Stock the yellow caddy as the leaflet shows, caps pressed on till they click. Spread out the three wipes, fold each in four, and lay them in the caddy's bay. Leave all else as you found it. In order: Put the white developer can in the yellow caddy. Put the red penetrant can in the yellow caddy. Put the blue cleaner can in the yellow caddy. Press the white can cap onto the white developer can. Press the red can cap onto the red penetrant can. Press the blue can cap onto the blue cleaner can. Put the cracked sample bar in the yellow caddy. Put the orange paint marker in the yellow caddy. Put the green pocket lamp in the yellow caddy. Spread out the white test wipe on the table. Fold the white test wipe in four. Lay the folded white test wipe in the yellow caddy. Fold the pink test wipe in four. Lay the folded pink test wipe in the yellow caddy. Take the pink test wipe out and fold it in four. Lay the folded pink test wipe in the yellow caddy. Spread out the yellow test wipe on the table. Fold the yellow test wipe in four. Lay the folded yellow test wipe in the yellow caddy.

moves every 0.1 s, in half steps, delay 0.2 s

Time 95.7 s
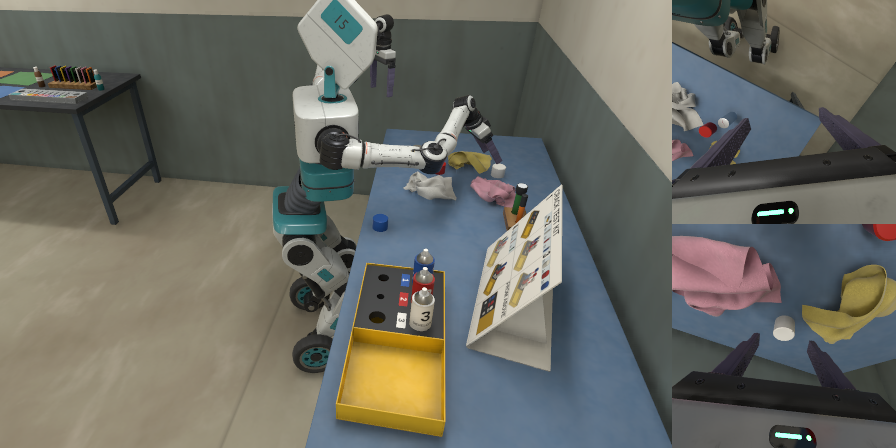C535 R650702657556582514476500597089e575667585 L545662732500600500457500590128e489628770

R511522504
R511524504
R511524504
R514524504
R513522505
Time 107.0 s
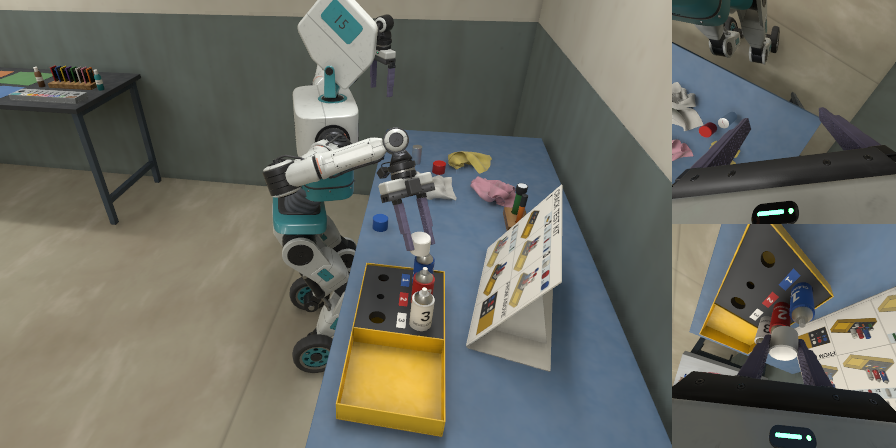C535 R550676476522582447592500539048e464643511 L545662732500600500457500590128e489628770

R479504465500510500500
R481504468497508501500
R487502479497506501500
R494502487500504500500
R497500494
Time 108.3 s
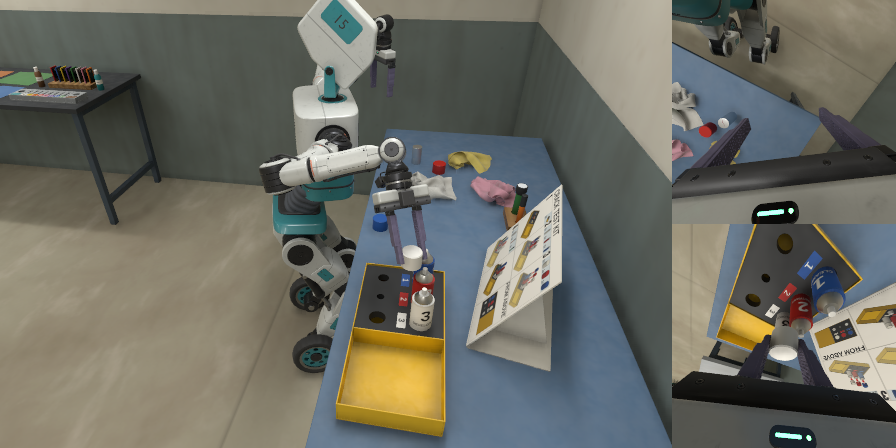C535 R545677466517582445595500530048e462643512 L545662732500600500457500590128e489628770

hold
R500500496
R504502489
R507502481e511508493
R509502473
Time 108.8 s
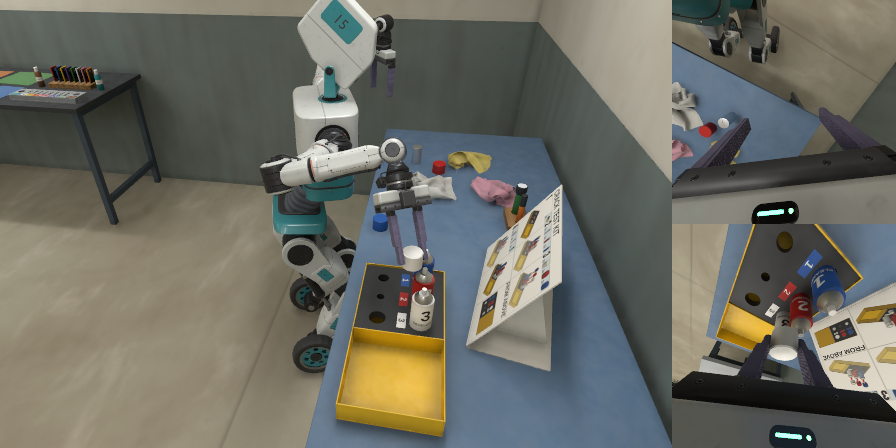C535 R546677465517582445595500530048e463643511 L545662732500600500457500590128e489628770

R509502468
R509502468
R509502468
R510502467
R512502468
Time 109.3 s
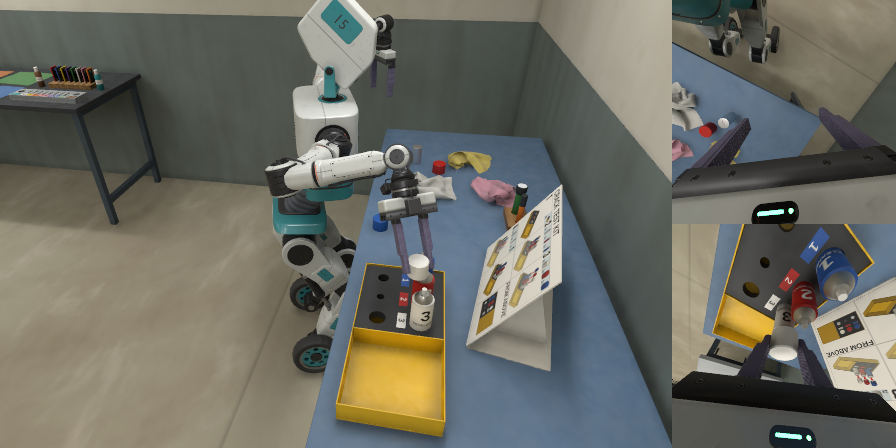C535 R548678457517582446595500530048e466644509 L545662732500600500457500590128e489628770

R509502468
R507504472
R508506479
R505510487
R501514494
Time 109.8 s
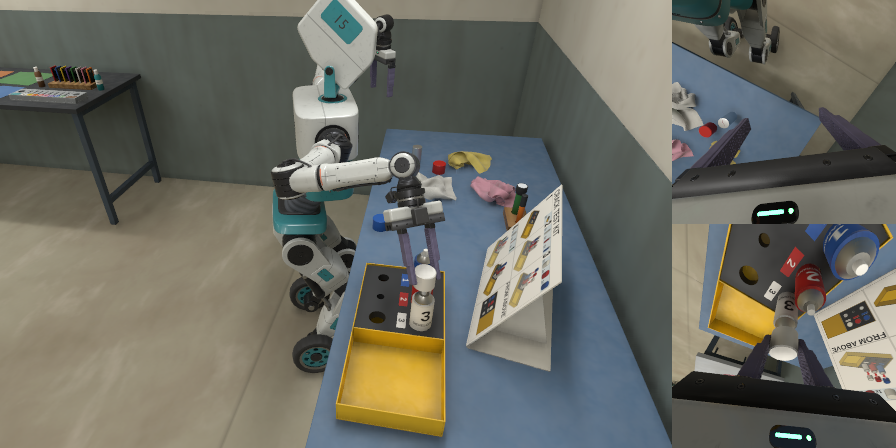C535 R551679449517582446595500530048e470644508 L545662732500600500457500590128e489628770

R499516497
R500516500
R500516500500500500508
R500516500
R500514500
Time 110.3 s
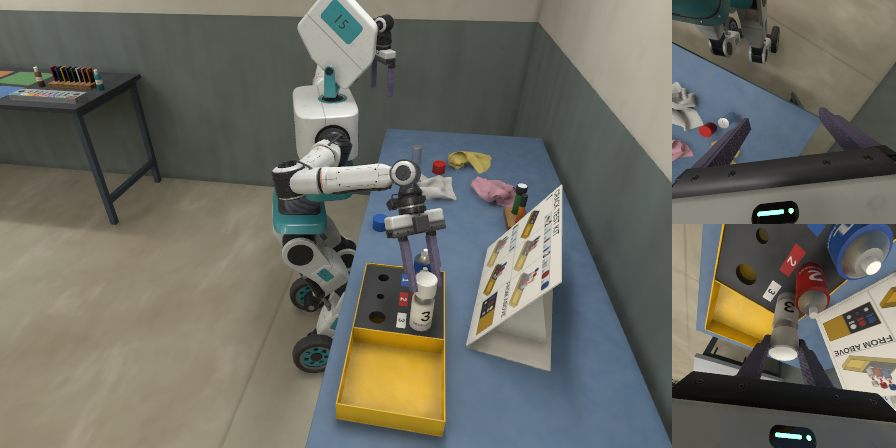C535 R551683448517582445595500530049e470644508 L545662732500600500457500590128e489628770

R500512500
R500510500
R500510500
R500510500500500500508
R500510500
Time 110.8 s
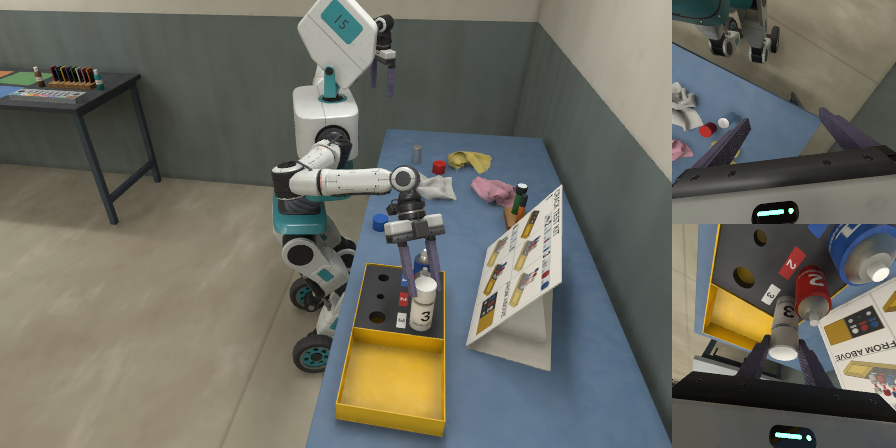C535 R551686448517582445595500530050e469644508 L545662732500600500457500590128e489628770

R500508500
R501510503
R502514501
R502516501
Re501508498
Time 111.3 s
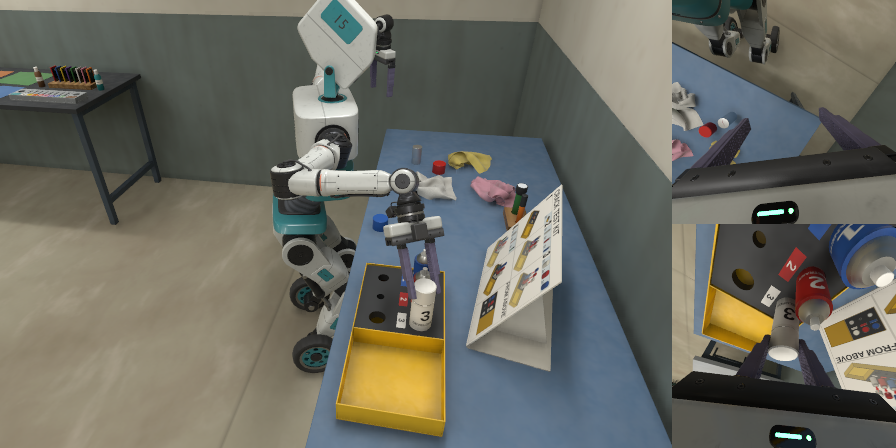C535 R551688448517582445595500530050e469645508 L545662732500600500457500590128e489628770

R500508500
hold
hold
R502508501502500501504
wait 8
R501510498
R501512498
R501514498
R501516498
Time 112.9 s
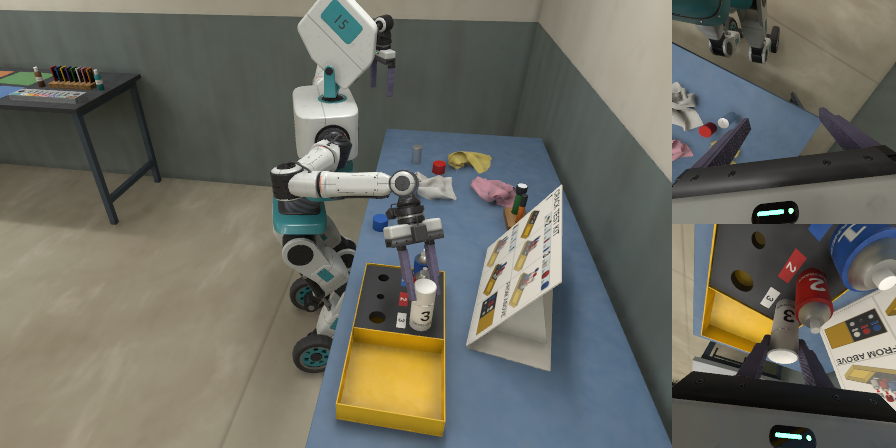C535 R551689448517582445595500530050e469645508 L545662733500600500457500590128e489628770

R501518498
R503518499
R503520499
hold
R503522499
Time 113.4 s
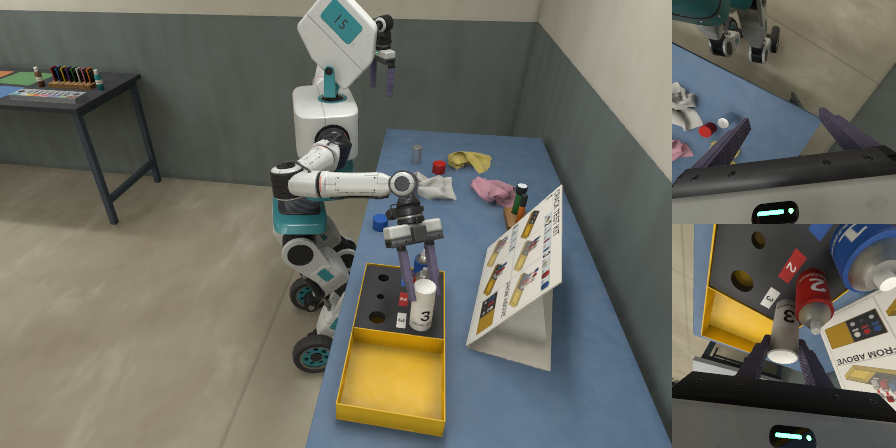C535 R551689448517581444596500530050e469645508 L545663733500600500457500590128e489628770

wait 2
R503520499503500502506
R503518499
R503512499
R503506499
R503500499
R502494501
R501490503
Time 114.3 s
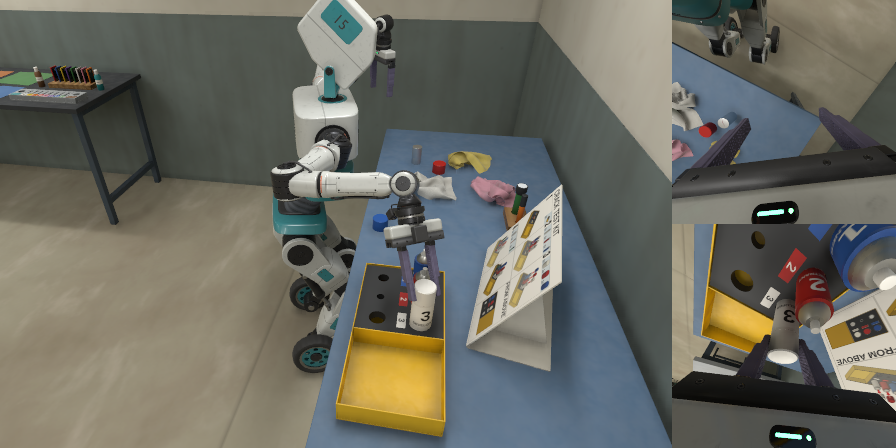C535 R551689448517582445596501529050e469645508 L545662732500600500457500590128e489628770

R499486502
R499488502
R500492500501500498500
hold
hold
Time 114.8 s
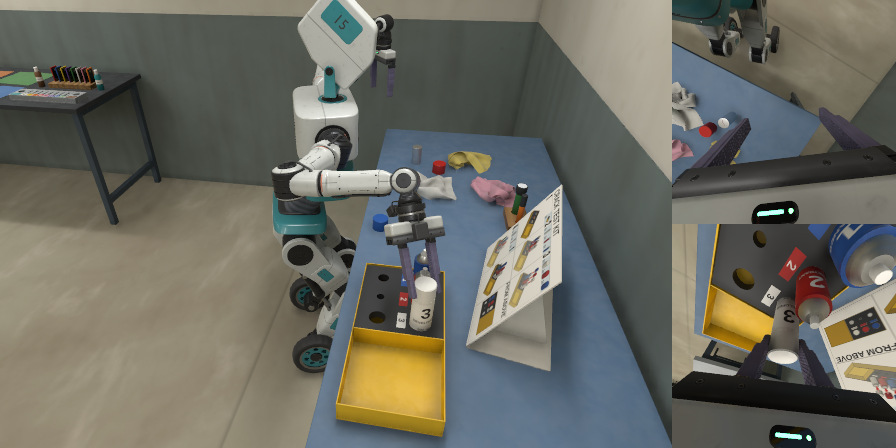C535 R551687448517582445596500530050e469645508 L545662732500600500457500590128e489628770

hold
R501500503
R501502503
R500504500
R500506500
R500508500
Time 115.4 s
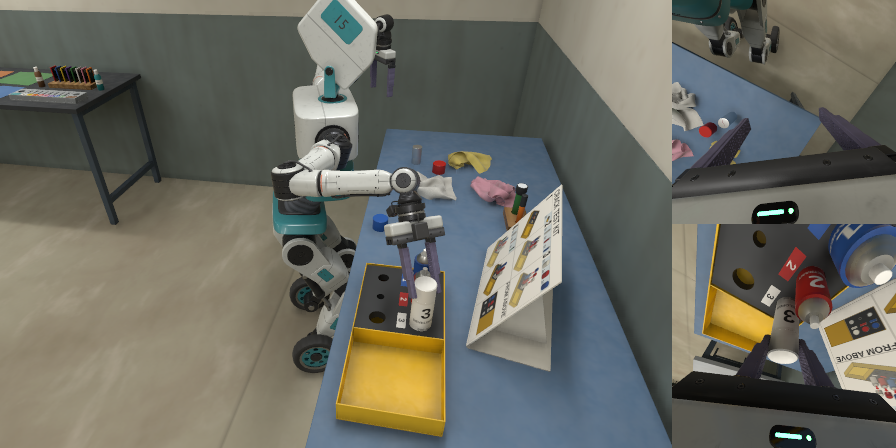C535 R551688448517582445595500530050e469645508 L545662732500600500457500590128e489628770

R501508503
hold
hold
hold
R500500500500500500520
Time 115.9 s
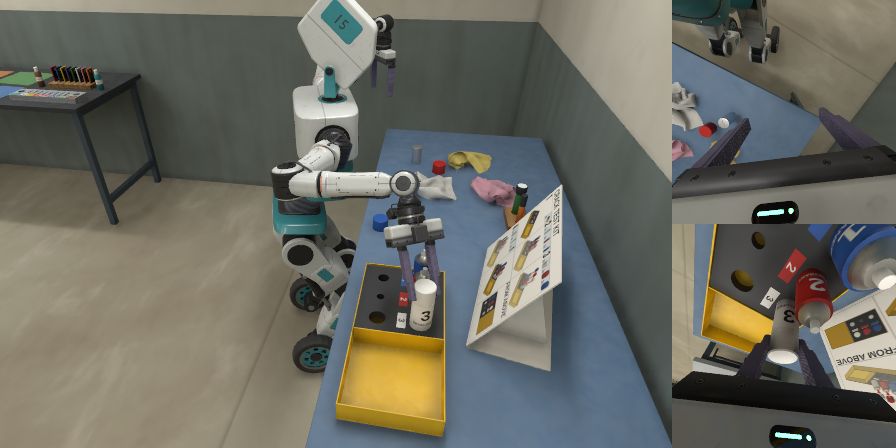C535 R551689448517582445596500530050e469645508 L545662732500600500457500590128e489628770

hold
hold
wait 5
R498494503
R499486506
R498476511
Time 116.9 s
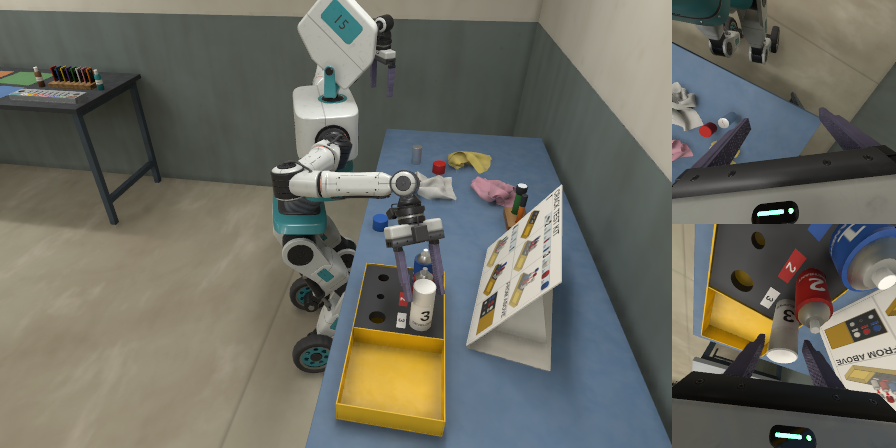C535 R551689448517582445596500530070e469645508 L545662732500600500457500590128e489628770

R496470514
R494464518e497500501
R493460519e497502501
R495462520
R495468525500498500500
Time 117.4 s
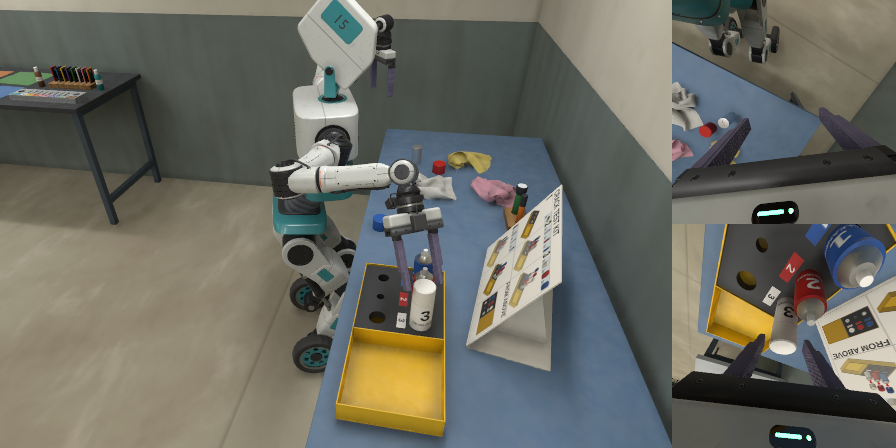C535 R550681452517582445596500530070e468644509 L545662732500600500457500590128e489628770

R498476536500492500500
R500484548500488500500
R501490558502484501500
R501496566502482501500
R502500568500480500500
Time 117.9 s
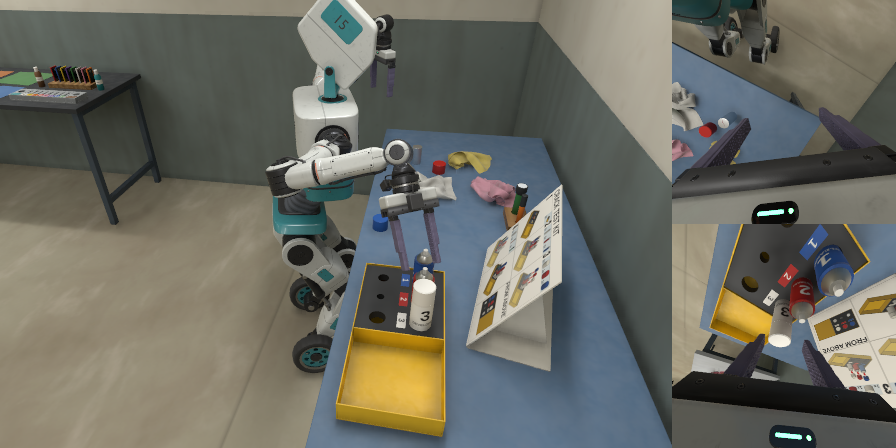C535 R549674462521582446593500536070e465643510 L545662732500600500457500590128e489628770

R504500569501480498500e479514508
R504500569503480499500e485516505
R508502570502480501500
R517506570502482501500
R527508569500482500500
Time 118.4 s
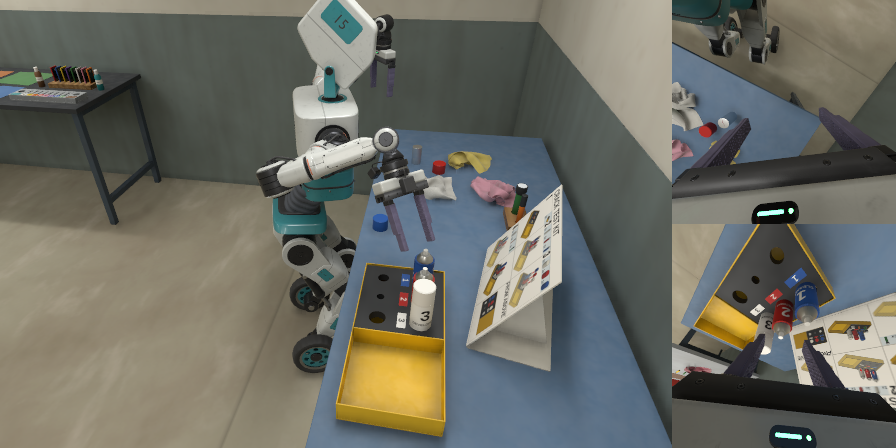C535 R550674481531582451585500553070e459646513 L545662732500600500457500590128e489628770

R532512568500482500500
R535514567502482501500
R539514569503480499500
R538516571501480498500
R538516571500482500500e540506479
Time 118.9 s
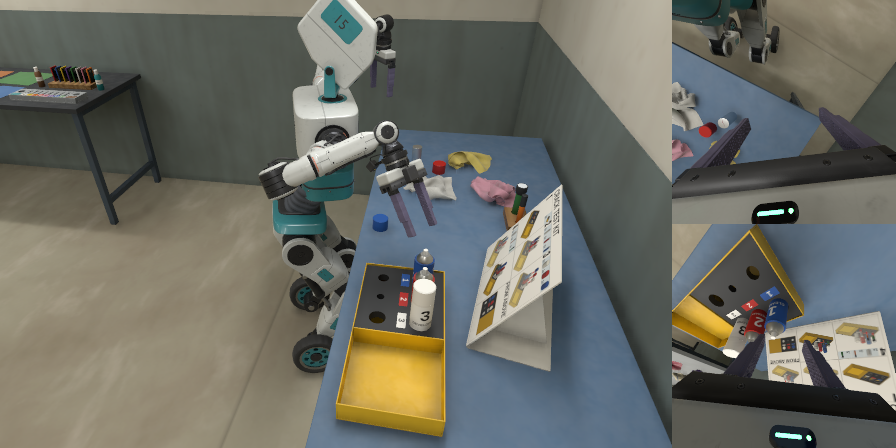C535 R558676500538582457574500567070e464646510 L545662732500600500457500590128e489628770

R539514572500482500500e551508476
R540514570501480498500
R538516571501480498500
R537514572500480500500
R537514572500480500500
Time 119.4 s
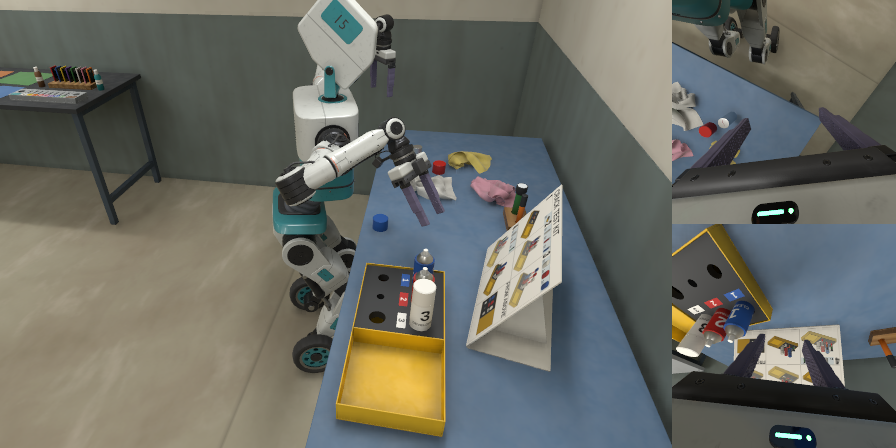C535 R568680520546581464561500579070e478647505 L545662732500600500457500590128e489628770

R536514574500478500500
R533512575501474503503
R529512577500472504500
R528512579500470504505
R526512578502470504500
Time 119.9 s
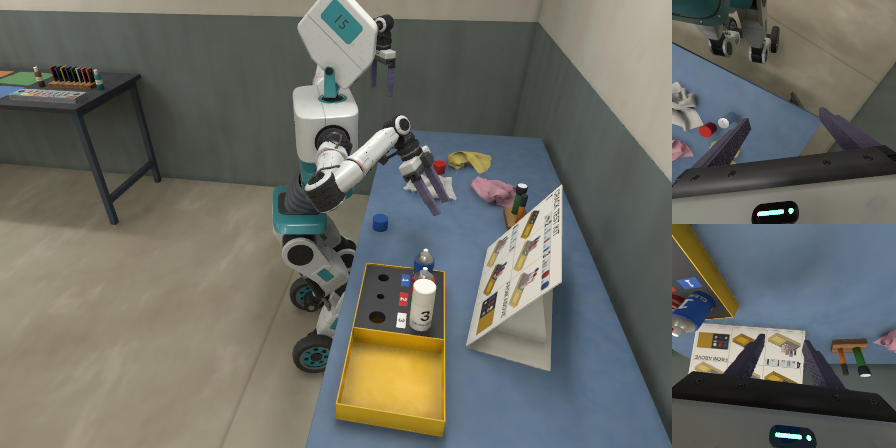C535 R578684540552582475543501590072e499651502 L545662732500600500457500590128e489628770

R526512575502470504500
R526512575500470504500
R526512578500470504503
R525512580501470505500e576524524
R524510579502470504500e567522528
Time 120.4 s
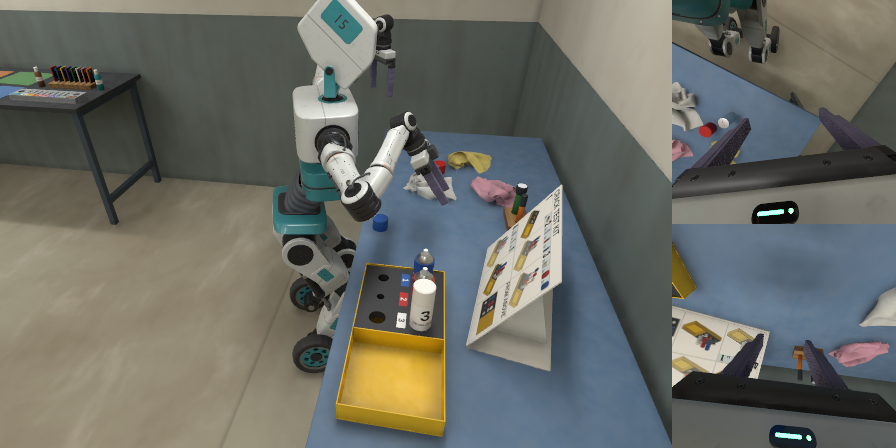C535 R585687562553584490515502599078e523660506 L545662732500600500457500590128e489628770

R524510579501468503500e565524531
R524512579500468504504e565522536
R525512580500470504500e563518539
R524512579502470504500
R522510578502470504500
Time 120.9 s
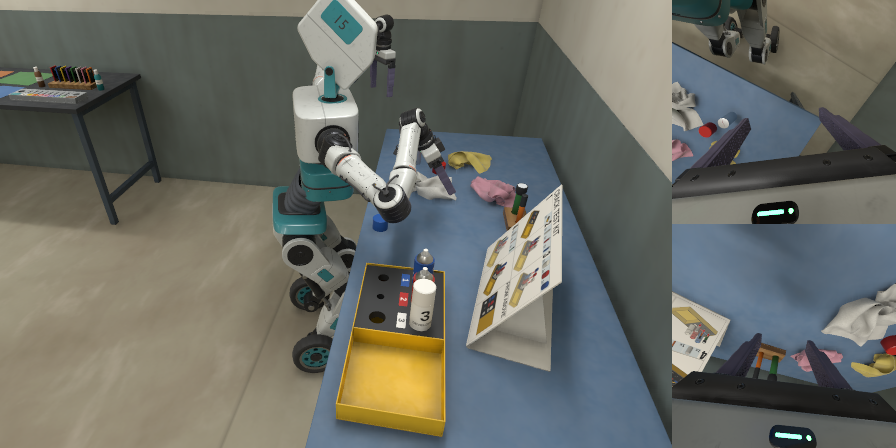C535 R591691584550587506485502599082e542666516 L545662732500600500457500590128e489628770

R521510575500472504503
R518510573500474504500
R514510568501476503500
R508510562499480502500
R503508558498484503500
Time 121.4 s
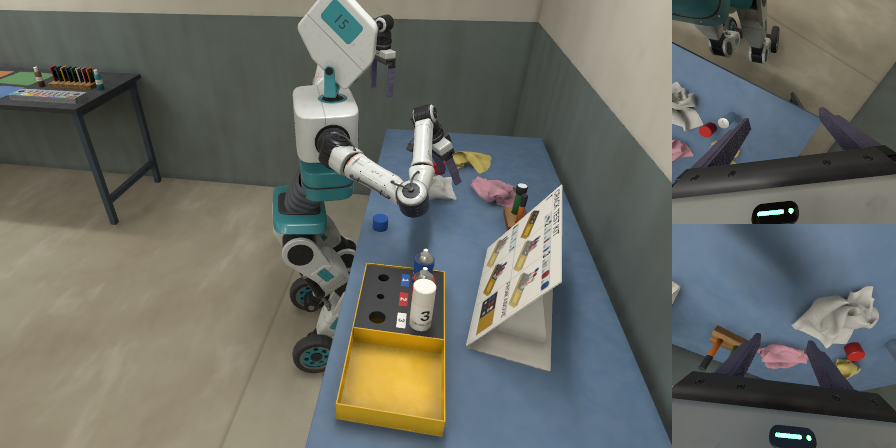C535 R597694604542589518460500592085e555669528 L545662732500600500457500590128e489628770

R503508555498486503500
R503508555498486503500
R500508556498484503500
R500508556498484503500
R502506557499486502500
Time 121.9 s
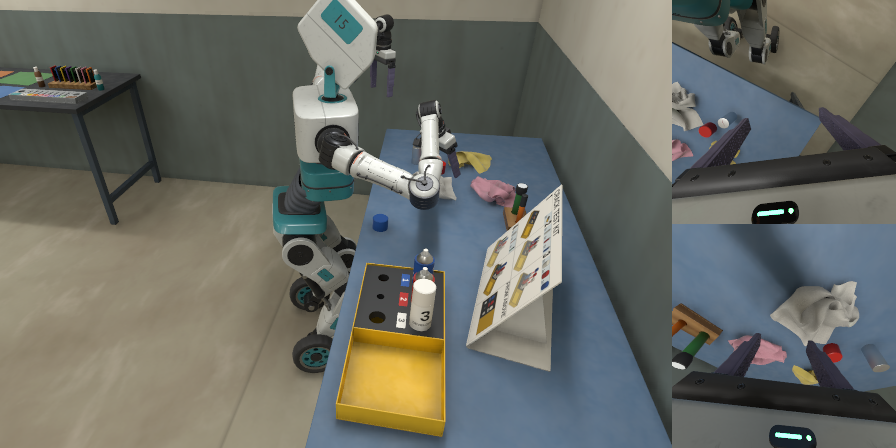C535 R598696620536591522446501584085e564670541 L545662732500600500457500590128e489628770

R502506557498486503500
R502508557498484503500
R500508556498486503500
R500508556498486503500
R500508556496484502500
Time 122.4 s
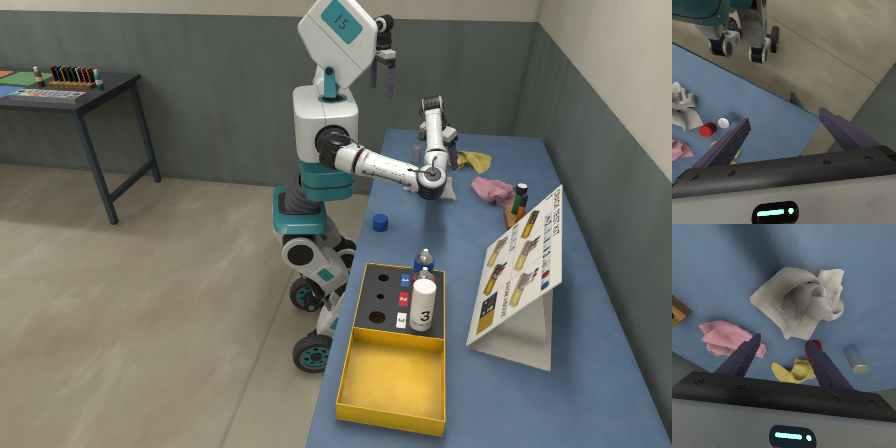C535 R598698636529592524434501575085e570670554 L545662732500600500457500590128e489628770

R500508556497486501500
R501508554499486502500
R501508554498486503500
R501506554498486503500
R500506551498486503500
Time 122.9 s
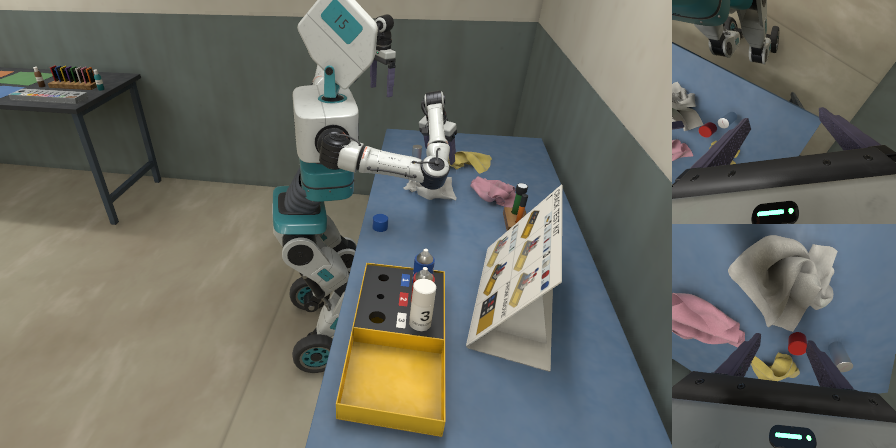C535 R598701651523594525425501566085e574669568 L545662732500600500457500590128e489628770

R503506543499488502500
R501504531499492502500
R502502517500496500500
R500502507
hold
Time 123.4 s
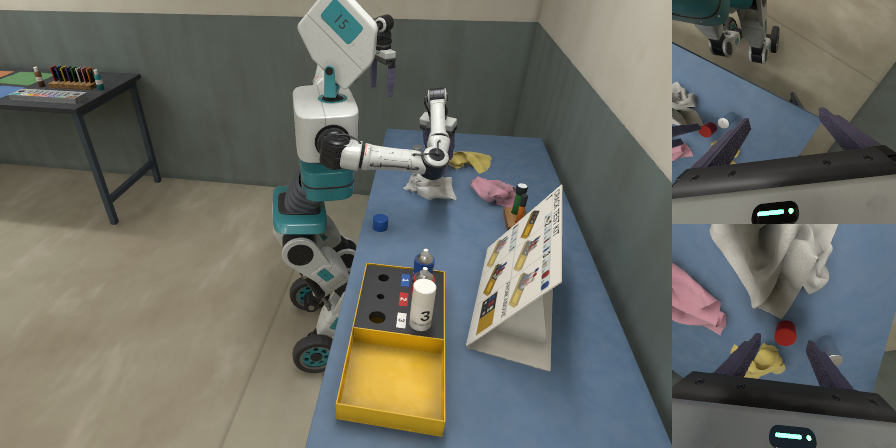C535 R598702663517595525418500557085e575667578 L545662732500600500457500590128e489628770

hold
R500500500
hold
R502504501
R501508503500500500497
R502516504
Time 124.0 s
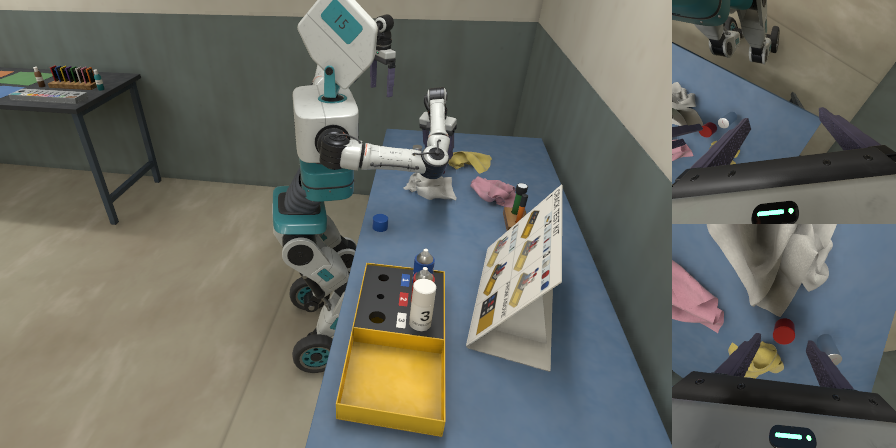C535 R599703663518595526418500557085e575668578 L545662732500600500457500590128e489628770

R502522504
R503526506
R504526509
R505526507
R503526506500500500497
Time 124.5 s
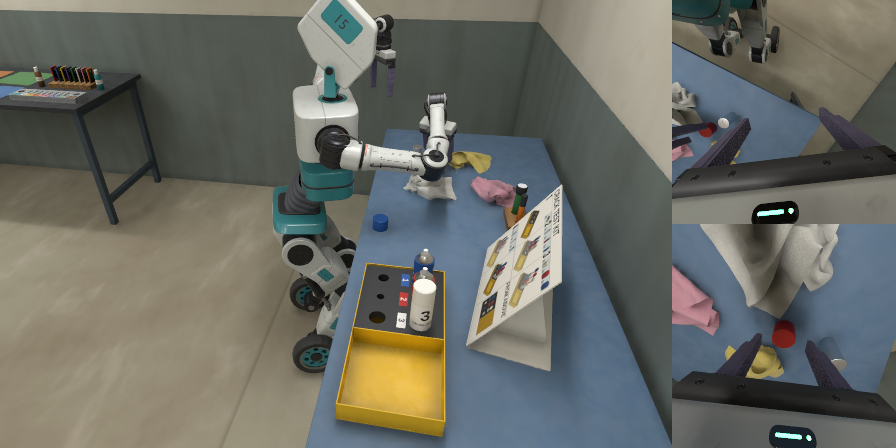C535 R599708665518595526418500557082e574670578 L545662732500600500457500590128e489628770

R503524506
R503522506500500500497
R503522506
R504522505500500500497
R504520505
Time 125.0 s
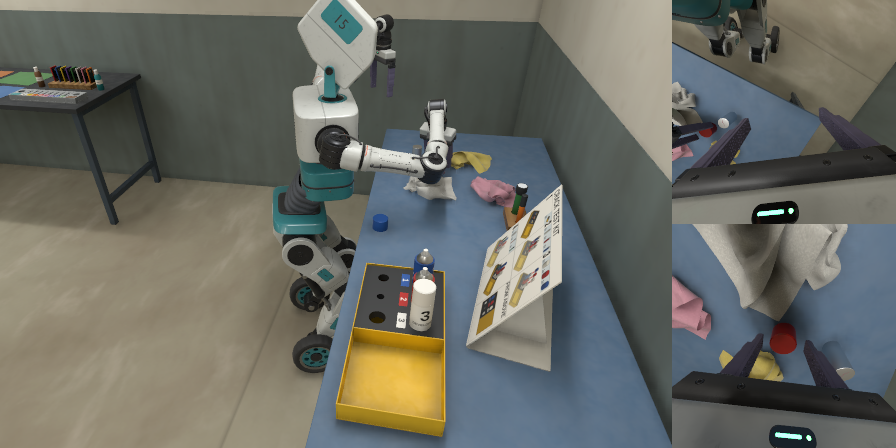C535 R600715667518595525418500557076e574673579 L545662732500600500457500590128e489628770

R504518505500500500497
R504516505
R502514504500500500496
R501510503
R502506501
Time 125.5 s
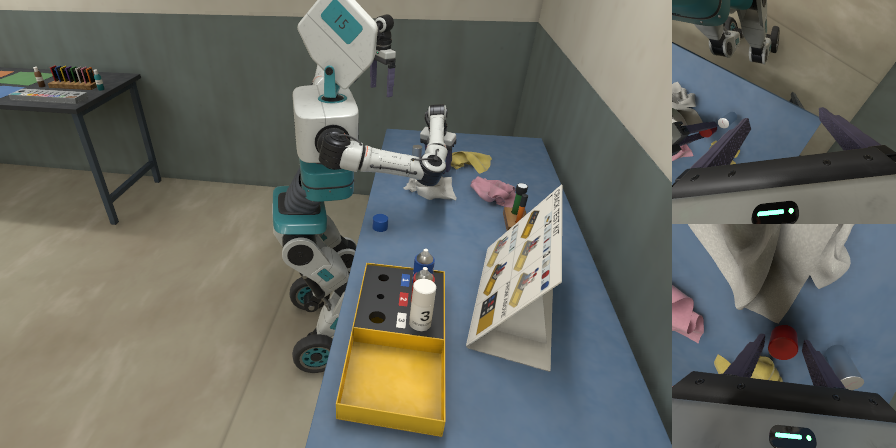C535 R601720668517595525418500557066e573675580 L545662732500600500457500590128e489628770

hold
R500502500
hold
hold
R500500500500500500497
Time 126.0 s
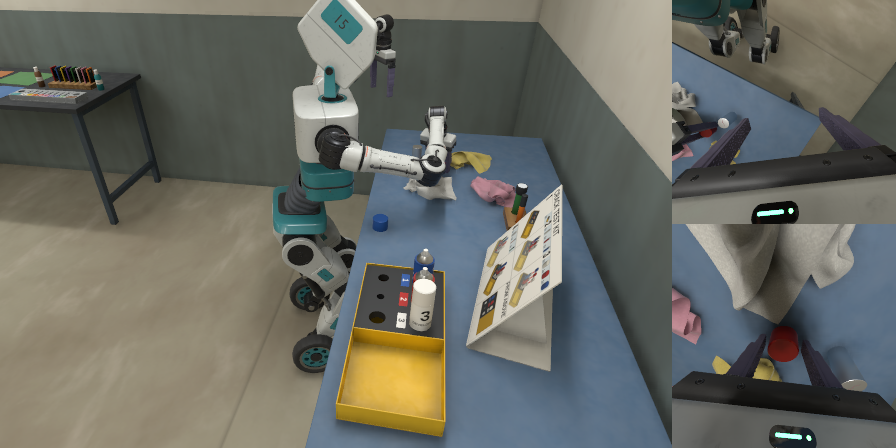C535 R602721668518595525418500557066e573676580 L545662732500600500457500590128e489628770

hold
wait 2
R500498500500500500497
hold
R500500500500500500497
hold
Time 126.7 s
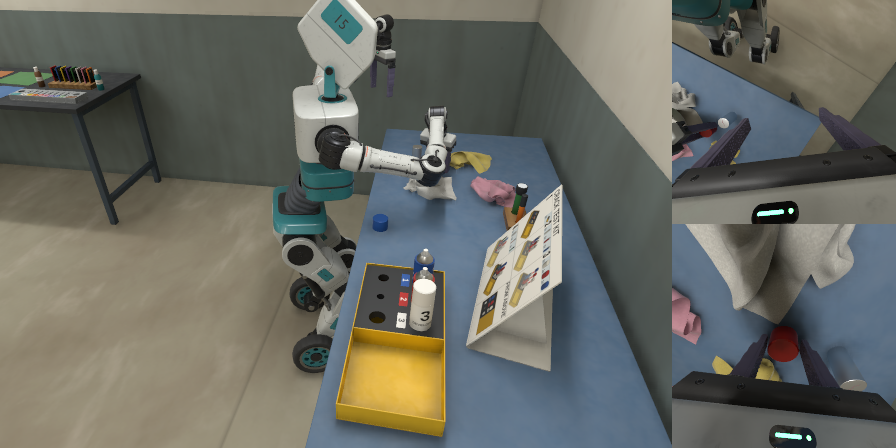C535 R602721668518595525418500557060e573676580 L545662732500600500457500590128e489628770

R500500500500500500497
R500500500
R500500500500500500497
hold
R500500500500500500497
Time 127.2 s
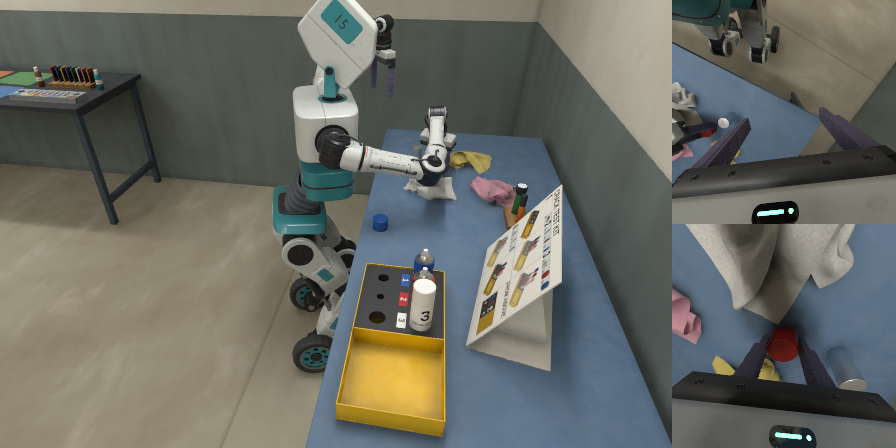C535 R602721668518595525418500557051e573676580 L545662732500600500457500590128e489628770

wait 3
R500494500
R500486500
R500476500
R500468500
R500462500
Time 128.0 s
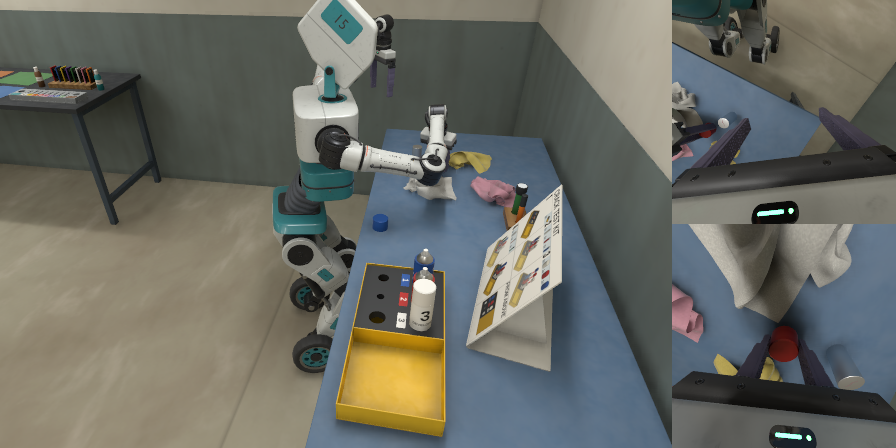C535 R601718668518595525418500557050e574674580 L545662732500600500457500590128e489628770

R500460500
R500462496500502500500
R499464486501504498500
R498468468501508498500
R497474450501512498500
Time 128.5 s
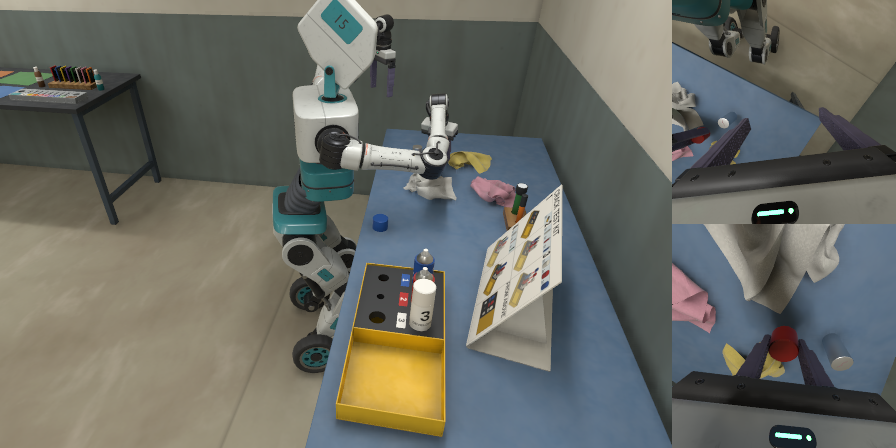C535 R601708666518595525419500558050e575669580 L545662732500600500457500590128e489628770

R496480435503514499500
R494482427504516498500
R494482423502518497500e489510436
R494482423501520498500
R495484425501520498500e484496435
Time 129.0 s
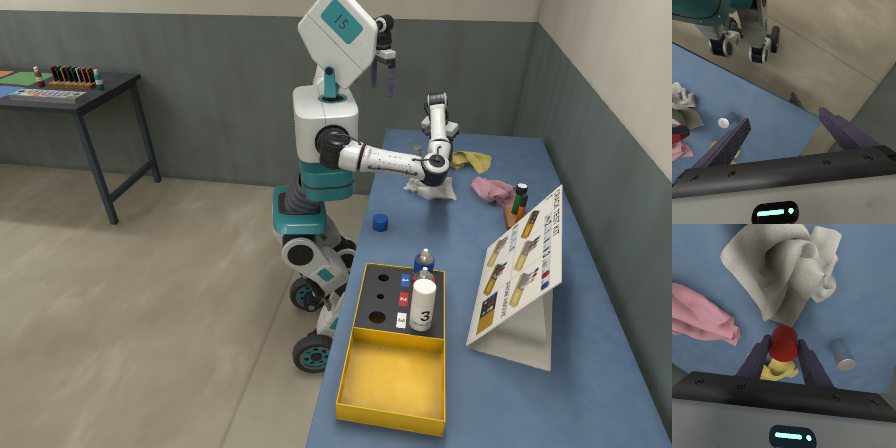C535 R600701649525594525428501569050e573669564 L545662732500600500457500590128e489628770

R495484425501518498500e481476429
R495484425501518498500e477478429
R493484424501518498500e474488434
R494484423502518497500
R494482423502518497500
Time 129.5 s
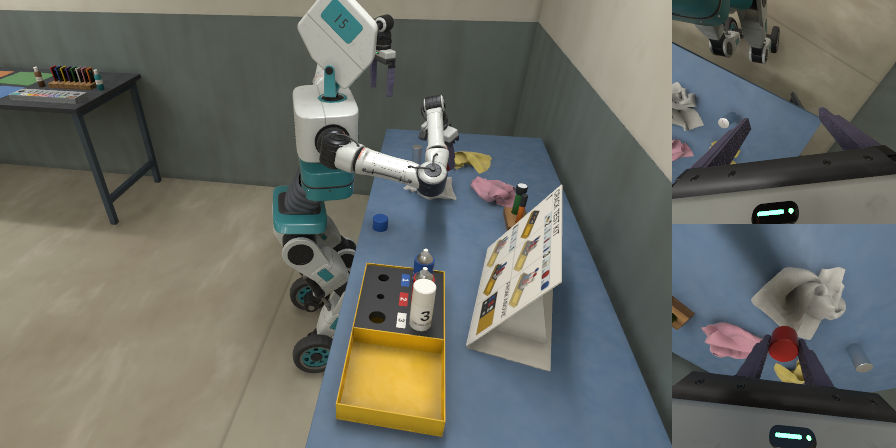C535 R599697628532592522442501581050e567666546 L545662732500600500457500590128e489628770

R494482423501520498500
R494484423503520499500
R493484422501520498500
R491484421501522498500
R490486422501524498500
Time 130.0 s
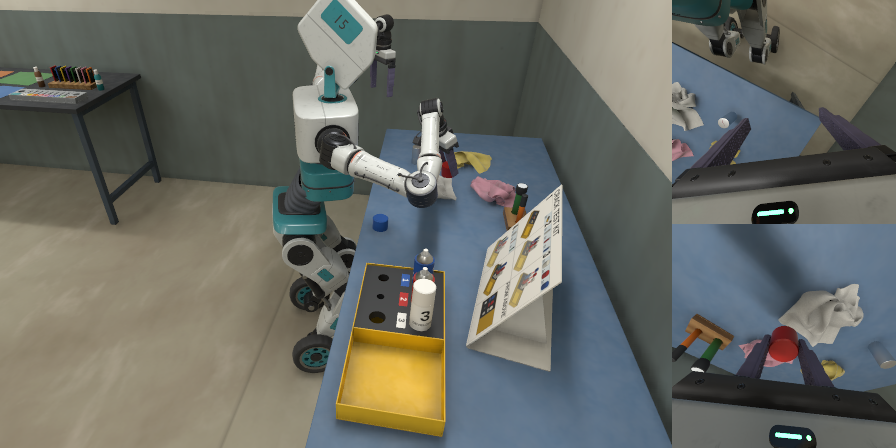C535 R597692606538591518458500591050e556665529 L545662732500600500457500590128e489628770

R488488421498526499500
R486488420498526499500
R487488419498526499500
R486490420498528499500
R486488420501528498500
